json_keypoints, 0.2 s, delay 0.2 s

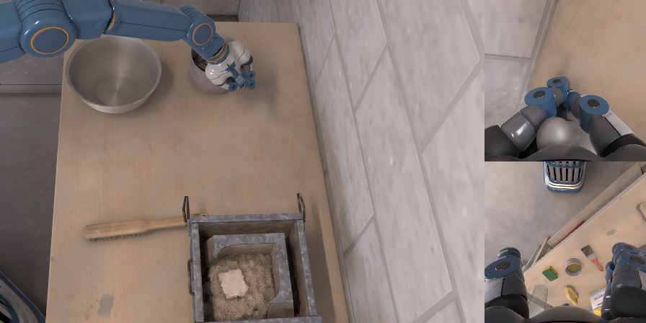R 447 25 1197, 0 0 -100, 0 100 0, 115, tips 0 -72 116, 15 70 117, -15 70 117. L 388 822 1001, 40 41 -82, -16 -85 -50, 0, tips 0 3 114, 18 -2 117, -18 -3 117. Camera 851 60 2134, -25 45 -86, 76 64 12
{"right": {"points": [447.0, 25.5, 1316.8, 446.9, -41.8, 1196.8, 446.9, 92.8, 1196.8], "thumb": [0.0, -71.6, 115.8], "index": [15.3, 70.4, 117.4], "middle": [-15.3, 70.4, 117.4]}, "left": {"points": [339.6, 773.4, 1099.2, 385.9, 813.7, 995.6, 389.2, 830.7, 1005.6], "thumb": [0.0, 3.3, 113.8], "index": [18.3, -2.4, 116.8], "middle": [-18.3, -2.8, 117.0]}}

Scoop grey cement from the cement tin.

{"right": {"points": [447.1, 25.3, 1316.9, 447.1, -42.0, 1196.9, 447.1, 92.6, 1196.9]}, "left": {"points": [315.3, 774.8, 1098.2, 373.3, 802.8, 994.9, 378.1, 838.2, 1015.4], "thumb": [0.0, 26.7, 116.9], "index": [17.6, -25.5, 118.9], "middle": [-17.7, -25.7, 117.9]}}
